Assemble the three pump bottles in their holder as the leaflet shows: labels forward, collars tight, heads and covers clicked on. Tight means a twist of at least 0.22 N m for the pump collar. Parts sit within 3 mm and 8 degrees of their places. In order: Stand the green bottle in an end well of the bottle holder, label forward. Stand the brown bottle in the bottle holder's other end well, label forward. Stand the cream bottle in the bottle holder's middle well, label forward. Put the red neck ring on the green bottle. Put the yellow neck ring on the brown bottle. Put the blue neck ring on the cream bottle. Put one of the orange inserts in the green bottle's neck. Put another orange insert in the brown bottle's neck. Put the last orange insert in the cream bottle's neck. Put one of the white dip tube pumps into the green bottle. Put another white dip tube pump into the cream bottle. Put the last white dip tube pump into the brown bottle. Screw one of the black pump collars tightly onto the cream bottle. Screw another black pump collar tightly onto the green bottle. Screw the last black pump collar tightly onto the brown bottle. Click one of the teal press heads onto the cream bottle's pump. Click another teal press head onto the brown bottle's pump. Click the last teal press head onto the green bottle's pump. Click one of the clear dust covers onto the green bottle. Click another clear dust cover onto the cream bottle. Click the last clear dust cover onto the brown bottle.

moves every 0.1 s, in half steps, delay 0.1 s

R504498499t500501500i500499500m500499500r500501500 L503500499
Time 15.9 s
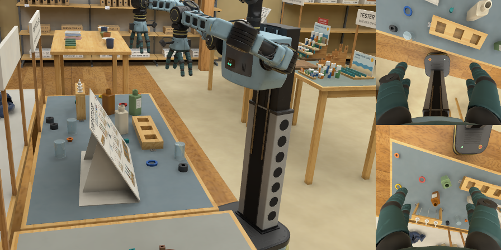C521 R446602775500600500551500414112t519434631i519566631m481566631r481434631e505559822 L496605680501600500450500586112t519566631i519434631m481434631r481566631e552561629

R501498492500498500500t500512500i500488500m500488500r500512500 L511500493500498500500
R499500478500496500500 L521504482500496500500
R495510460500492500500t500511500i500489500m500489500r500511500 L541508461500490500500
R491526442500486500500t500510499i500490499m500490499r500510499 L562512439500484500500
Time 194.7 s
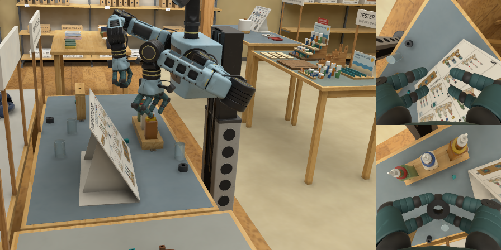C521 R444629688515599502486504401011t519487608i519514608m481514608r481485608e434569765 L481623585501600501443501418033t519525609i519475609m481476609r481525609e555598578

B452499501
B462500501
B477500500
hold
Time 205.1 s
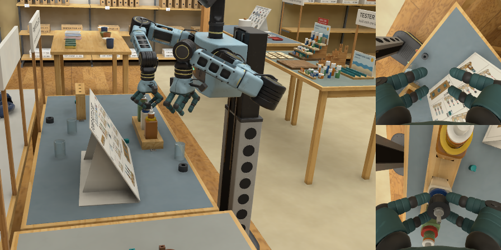C521 R463653693500600500423500436023t519480609i519520609m481519609r481481609e447577765 L501623590500600500443500418033t519525609i519475609m481476609r481525609e571597582

R500498502500364500500t500505500i500495500m500495500r500505500
R502500502500404500500
R502500502500450500500i500495500m500495500
Rt500499500i500495500m500501500r500500501
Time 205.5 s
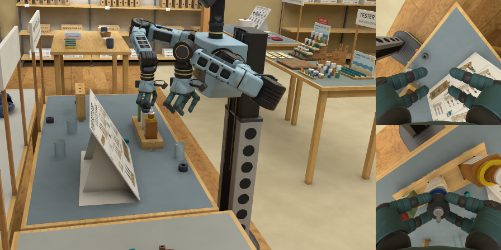C521 R463653693500600500484500401016t519484609i519516609m481516609r481484609e447579765 L501623590500600500443500418033t519525609i519475609m481476609r481525609e571598582

Rt500502499i500496498m500497498r500504498
Rt500505497i500493495m500492495r500508495
Rt500508495i500490492m500488493r500512492
hold
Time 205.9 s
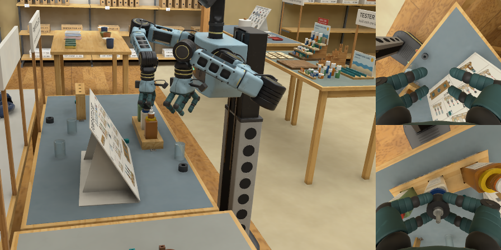C521 R463653693500600500488500401012t519485608i519514609m481514608r481486609e447579765 L501623590500600500443500418033t519525609i519475609m481476609r481525609e571598582

Rm500490493r500509493
hold
hold
R502500502500546500500i500492494
R502500502500594500500e502488496
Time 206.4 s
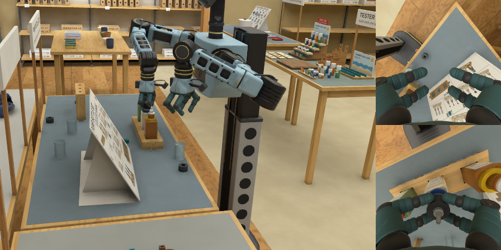C521 R463653693500600500482500402011t519486608i519513608m481514608r481486608e447579765 L501623590500600500443500418033t519525609i519475609m481476609r481525609e571598582

R502500502500628500500
R500498502500638500500
R502498502500642500500
R502498504500642500500
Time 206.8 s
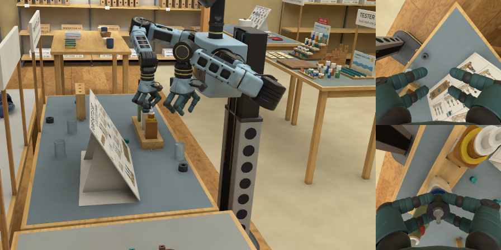C521 R463653693500600500417500444011t519486608i519513608m481514608r481486608e447577764 L501623590500600500443500418033t519525609i519475609m481476609r481525609e571598582

R502500504500642500500e504484496
R502500502500642500500
R502500502500642500500
R502498502500642502500
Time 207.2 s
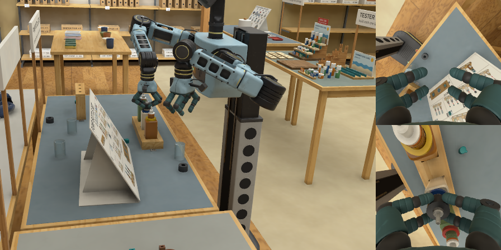C521 R463654693500600500403500526011t519486608i519513608m481514608r481486608e448574764 L501623590500600500443500418033t519525609i519475609m481476609r481525609e571598582

R502498502500642500500
R502500502500642500500
R502500502500642500500e504484494
R502500502500642500500
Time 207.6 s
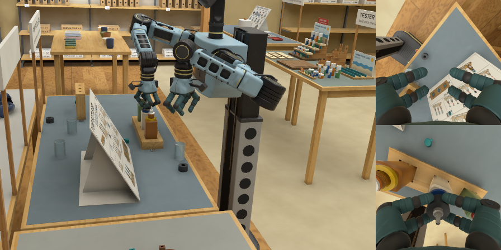C521 R463654693500600500456500590011t519486608i519513608m481514608r481486608e448573763 L501623590500600500443500418033t519525609i519475609m481476609r481525609e571598582

R502498502500642500500
R502498502500642500500
R502498502500642500500e507480490
R502500502500642500500
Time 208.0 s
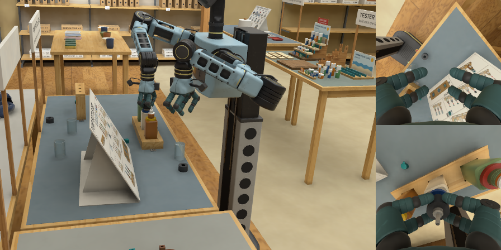C521 R463654693500600500539500592011t519486608i519513608m481514608r481486608e449570763 L501623590500600500443500418033t519525609i519475609m481476609r481525609e571598582

R502500502502642500500
R502500502500642500500
R500500502500642500500
R502500502500642500500e509478490
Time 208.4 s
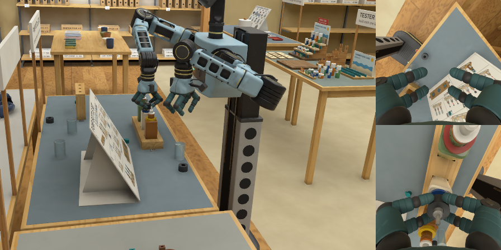C521 R463654693500600500595500531011t519486608i519513608m481514608r481486608e450567761 L501623590500600500443500418033t519525609i519475609m481476609r481525609e571598582

R502498502500642500500
R502498502500642500500
R502498502500642500500e513474487
R500500502500634500500t500504498i500494496m500493495r500507495
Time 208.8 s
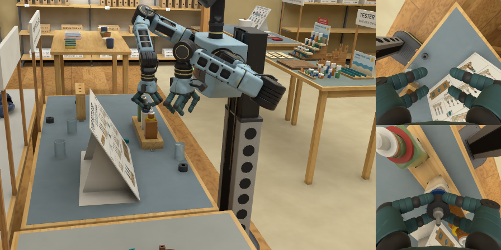C521 R463654693500600500586500449011t519486608i519513608m481514608r481486608e452562759 L501623590500600500443500418033t519525609i519475609m481476609r481525609e571598582

R502500502500594500500t500501500i500498499m500497499r500502499
R500500502500550500500t500499500i500501500m500501500r500499500
R502498502t500497500i500503500m500503500r500497500
Rt500497500i500504500m500504500r500497500
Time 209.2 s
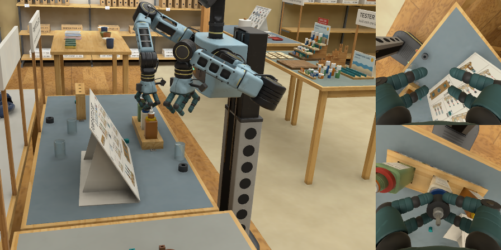C521 R463654693500600500558500418015t519484608i519515609m481516609r481485609e453560758 L501623590500600500443500418033t519525609i519475609m481476609r481525609e571598582

hold
Rt500498500r500498500
Rt500499499
R502500502500492500500
R500500502500450500500
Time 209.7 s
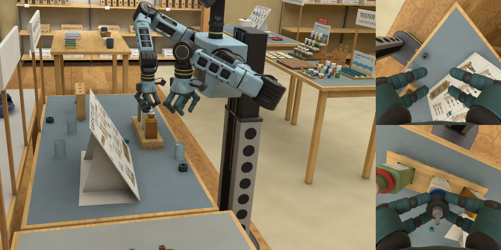C521 R463654693500600500558500418020t519481608i519518609m481519609r481482609e453560758 L501623590500600500443500418033t519525609i519475609m481476609r481525609e571598582

R500500502498404500500
R502500502498372500500
R502500504500360500500t500501500
R502498502500356500500e490522507
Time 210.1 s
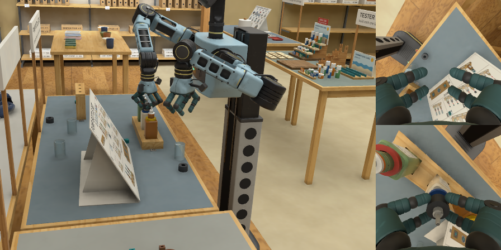C521 R463654693500600500592500461020t519481607i519518609m481519609r481482609e451564760 L501623590500600500443500418033t519525609i519475609m481476609r481525609e571598582

R500498502500356500500t500500501i500501500r500499500
R502500502500356500500t500499501
R502500504500356500500
R502500502498354500500t500499501m500501500e494520506
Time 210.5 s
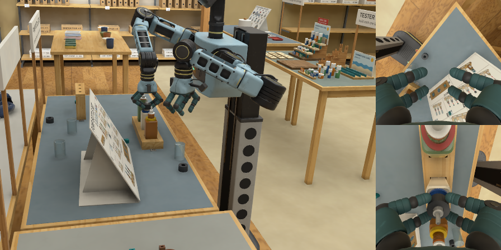C521 R463654693500600500589500545021t519481608i519519609m481519609r481481609e450568761 L501623590500600500443500418033t519525609i519475609m481476609r481525609e571597582

R502500502498354500500
R502500502498354500500i500501500
R502498502500356500500
R502498504500356500500e496514504
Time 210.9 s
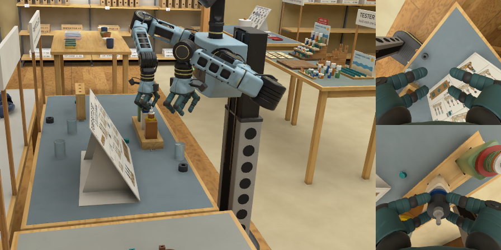C521 R463654693500600500522500598022t519481609i519519609m481519609r481481609e449571763 L501623590500600500443500418033t519525609i519475609m481476609r481525609e571597582

R500498502498356500500
R500500502498354500500
R502500502498354500500
R502500502498356500500e498510504
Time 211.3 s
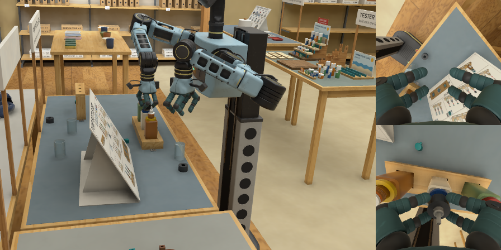C521 R463654693500600500439500580023t519481609i519520609m481520609r481481609e448574764 L501623590500600500443500418033t519525609i519475609m481476609r481525609e571597582

R502500502498356500500
R502500502500356500500
R502498502500354500500
R500498502500354500500e498508500
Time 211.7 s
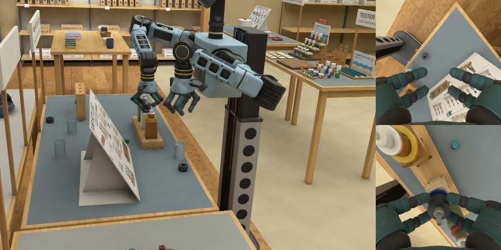C521 R463654693500600500400500505023t519481609i519520609m481520609r481481609e448576764 L501623590500600500443500418033t519525609i519475609m481476609r481525609e571598582

R500500504498356500500
R502500502498356500500
R502500502500356500500
R502500502500354500500e498508500
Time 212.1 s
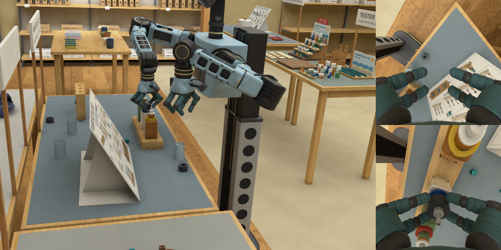C521 R463654693500600500432500427023t519481609i519520609m481520609r481481609e447578765 L501623590500600500443500418033t519525609i519475609m481476609r481525609e571598582

R502500502500362500500t500505500i500495500m500495500r500505500
R502498502500404500500
R502498502500450500500t500505500
Rt500500499i500499500m500499500r500501500
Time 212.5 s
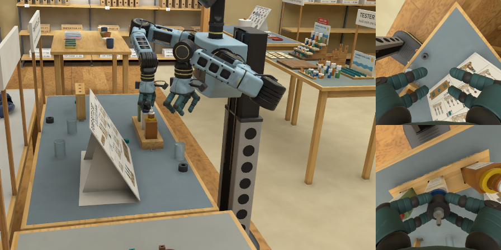C521 R463654693500600500497500400016t519485609i519517609m481516609r481484609e447579765 L501623590500600500443500418033t519525609i519475609m481476609r481525609e571598582

Rt500502498i500496497m500496497r500504497
Rt500505496i500492494m500492494r500508494
Rt500507495i500489492m500489492r500511492
Rt500506496
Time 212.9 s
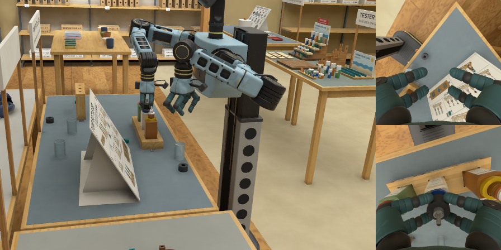C521 R463654693500600500501500400012t519486608i519514608m481514608r481486608e447579765 L501623590500600500443500418033t519525609i519475609m481476609r481525609e571598582

hold
Rt500506497i500491495
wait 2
R500500502500548500500
R500500502500598500500t500504498i500494497m500494497r500506497
R500500502500632500500i500494496m500493496r500507496e502488496
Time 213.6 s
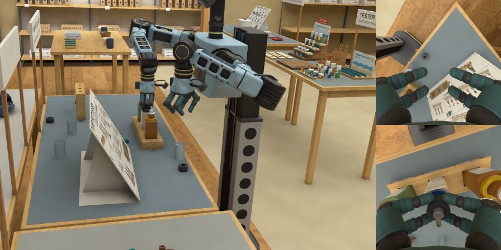C521 R463654693500600500486500401011t519487607i519514607m481514607r481486607e447579765 L501623590500600500443500418033t519525609i519475609m481476609r481525609e571598582

R502500504500642502500t500505497i500493495m500492495r500508495
R502498504500646502500i500492494m500491494r500509494
R502498502500646500500t500506496i500491494
R502498502500646500500m500490494r500510494
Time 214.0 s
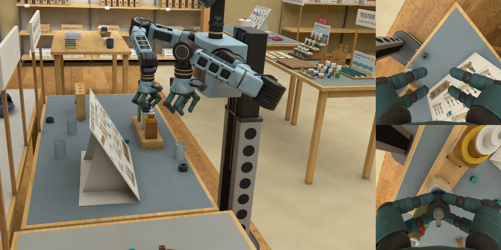C521 R463654693500600500417500445011t519487608i519514607m481514608r481486608e447577764 L501623590500600500443500418033t519525609i519475609m481476609r481525609e571598582

R502500502500646500500e502488496
R502500502500646500500
R502500502500646500500
R502500502500646500500
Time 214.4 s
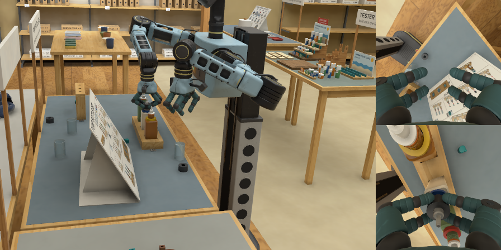C521 R463654693501600500404500529011t519487608i519514607m481514608r481486608e448575764 L501623590500600500443500418033t519525609i519475609m481476609r481525609e571597582

R502500502500646502500e504484494
R502500502500646502500
R502498502500646500500
R502498502500646500500e504484496
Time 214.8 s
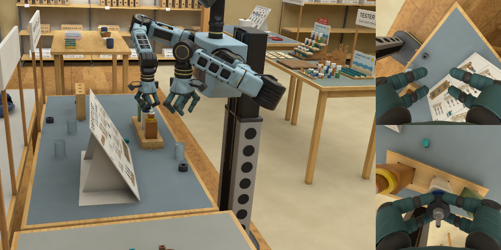C521 R463654693500600500461500592011t519487608i519514607m481514608r481486608e448573763 L501623590500600500443500418033t519525609i519475609m481476609r481525609e571598582

R500498502500646500500
R502500502500646500500
R502500502500646500500e507480490
R502500502500646500500
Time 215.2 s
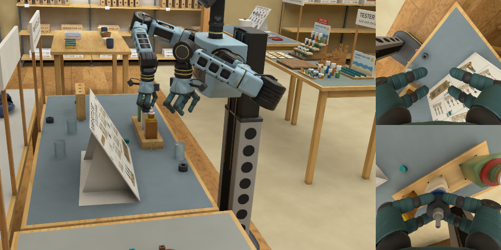C521 R463654693500600500546500589011t519487608i519514607m481514608r481486608e449570762 L501623590500600500443500418033t519525609i519475609m481476609r481525609e571598582

R502500502500646500500
R502498502500646500500
R502498502500642500500e509478488
R502498502500622500500
